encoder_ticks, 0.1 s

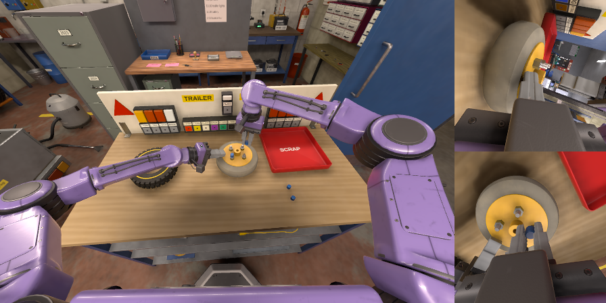R joints 110 21 72 74 -38 -102 102, 579 -89 129, 1 0 -100, -36 -93 -1, 15. L joints 79 49 84 102 -46 -15 39, 566 17 71, 38 -86 -35, 14 -33 93, 0. Torso joints 735. Base. Head -1 48. Camera 128 0 569, 67 -1 -74, -1 -100 0
3295,2288,2864,2888,1617,888,3203,15,2942,2601,3000,3210,1530,1874,2493,0,735,0,0,2048,2039,2595

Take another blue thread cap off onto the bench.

3348,2433,2849,3110,1604,903,3265,0,2948,2595,2987,3201,1527,1866,2500,0,733,0,0,2048,2039,2595
